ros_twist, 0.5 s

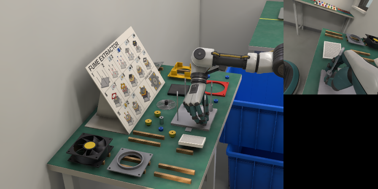R 446 -249 36, -28 23 -93, 50 86 6, 12, tips 16 31 125, 24 56 126, 6 58 125, -10 43 56, -22 42 51. Base. Camera 483 1024 893, 13 -85 -50, -99 -12 -6

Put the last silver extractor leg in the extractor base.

twist: {linear: {x: 0.000, y: 0.000, z: 0.000}, angular: {x: 0.00, y: 0.00, z: 0.00}}
gripper: {position: 0.027}
thumb: {thumb_x: -0.002, thumb_y: -0.004, thumb_z: 0.000}
index: {index_x: 0.000, index_y: 0.017, index_z: 0.000}
middle: {middle_x: 0.000, middle_y: 0.016, middle_z: 0.000}
ring: {ring_x: 0.000, ring_y: -0.004, ring_z: 0.013}
little: {little_x: 0.000, little_y: -0.004, little_z: 0.011}
cmd_vel: {linear: {x: 0.000, y: 0.000}, angular: {z: 0.000}}
